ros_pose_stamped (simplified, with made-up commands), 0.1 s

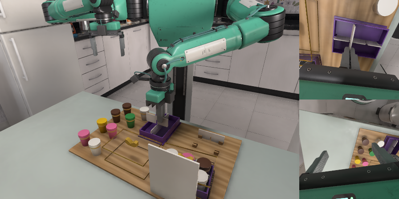R 435 -281 261, 1 0 -100, 0 100 0, 110. L 628 -38 80, 0 0 -100, -93 36 0, 1. Base. Camera 1206 45 469, -86 -18 -47, -18 98 -4
right_pose: {position: {x: 0.4347, y: -0.2811, z: 0.2605}, orientation: {x: 0.000, y: 1.000, z: 0.002, w: 0.004}}
right_gripper: {position: 0.1100}
left_pose: {position: {x: 0.6282, y: -0.0376, z: 0.0801}, orientation: {x: -0.565, y: 0.825, z: 0.002, w: 0.000}}
left_gripper: {position: 0.0012}
base: {forward: 0.0000, left: 0.0000, turn_left: 0.000}

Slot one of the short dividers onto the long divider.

right_pose: {position: {x: 0.4348, y: -0.2812, z: 0.2605}, orientation: {x: 0.000, y: 1.000, z: 0.002, w: 0.004}}
left_pose: {position: {x: 0.6283, y: -0.0376, z: 0.0701}, orientation: {x: -0.565, y: 0.825, z: 0.002, w: 0.001}}
left_gripper: {position: 0.0000}
base: {forward: 0.0001, left: 0.0000, turn_left: 0.000}
